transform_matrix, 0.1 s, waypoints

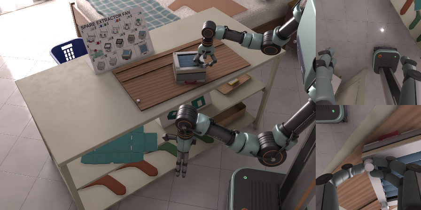R 491 -370 116, 1 0 -100, 100 3 1, 10, tips 0 -15 129, 12 16 131, -12 10 129. L 512 318 193, 0 0 -100, 0 -100 0, 126, tips 0 75 145, 12 -74 147, -12 -74 147. Base. Camera 450 1028 1214, 15 -68 -71, -98 -20 -2
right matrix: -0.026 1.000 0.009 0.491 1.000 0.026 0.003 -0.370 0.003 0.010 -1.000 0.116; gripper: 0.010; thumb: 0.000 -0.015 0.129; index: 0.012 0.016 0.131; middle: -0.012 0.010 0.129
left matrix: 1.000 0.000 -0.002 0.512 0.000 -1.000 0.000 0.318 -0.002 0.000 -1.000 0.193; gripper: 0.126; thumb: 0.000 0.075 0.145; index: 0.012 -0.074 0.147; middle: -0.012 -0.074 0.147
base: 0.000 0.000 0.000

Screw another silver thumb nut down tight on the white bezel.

right matrix: 0.233 0.972 0.009 0.491 0.972 -0.233 0.003 -0.370 0.005 0.008 -1.000 0.116; gripper: 0.000; thumb: 0.000 -0.001 0.119; index: 0.012 0.000 0.122; middle: -0.012 0.001 0.125
left matrix: 1.000 0.000 -0.001 0.512 0.000 -1.000 -0.001 0.318 -0.001 0.001 -1.000 0.192
